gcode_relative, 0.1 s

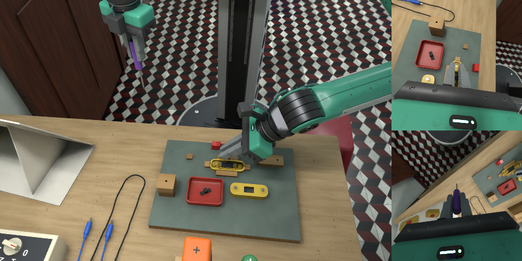R 475 -125 264, -1 0 -100, 25 97 0, 16. L 559 118 88, 16 -66 -73, -97 -23 0, 9. Camera 993 222 700, -59 -24 -77, -33 94 -4

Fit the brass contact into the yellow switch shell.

T1 G91 G1 X0.0 Y0.0 Z0.0 A0.0 B0.0 C0.0 S0.3
T2 G91 G1 X-0.9 Y2.6 Z0.5 A0.0 B0.0 C0.0 S0.0
